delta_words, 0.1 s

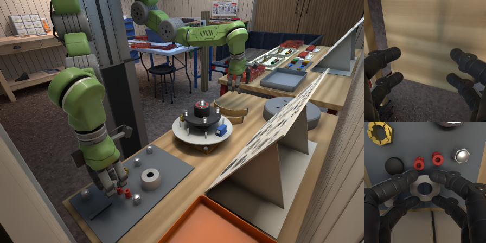R -203 391 339, 0 100 0, 75 0 -66, 12, tips 19 -15 146, 18 13 145, -18 16 146, -18 -15 145. L 257 359 883, 22 94 26, -61 34 -72, 60, tips 19 38 146, 18 -38 146, -18 -38 146, -18 38 147. Base. Camera 450, -3 53 85, 100 5 0

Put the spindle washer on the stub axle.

R right 31 up 36 away 32 tipaway 0 close 12t499507497i500493497m500491496r500508497 L right 0 tipaway 0 close 1t500499500i500499500m500500500r500500500 B500500500
